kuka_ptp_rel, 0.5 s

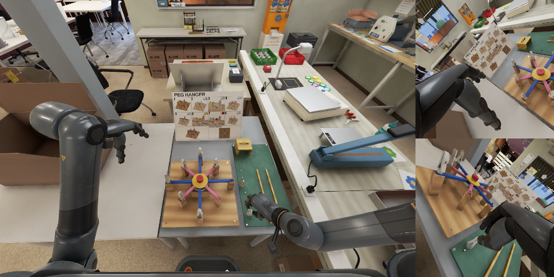R joints 52 79 -125 122 -56 -40 128, 332 -183 88, 16 8 -98, 85 49 17, 14, tips 17 31 124, 25 62 125, 6 62 124, -13 40 67. L joints 6 19 4 140 31 -107 2, 460 253 342, -1 1 -100, -94 34 1, 96, tips 17 13 122, 29 -106 123, 6 -107 125, -18 -107 121. Torso joints 747. Base. Head 0 49. Camera 129 -1 756, 66 0 -75, 0 -100 0

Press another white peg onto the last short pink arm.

R: PTP_REL {A1 -0.68, A2 -0.80, A3 0.38, A4 -1.31, A5 -0.80, A6 0.21, A7 0.74}
R: GRIP(14.1)
L: PTP_REL {A1 0.02, A2 0.01, A3 -0.06, A4 -0.01, A5 -0.03, A6 0.00, A7 0.04}
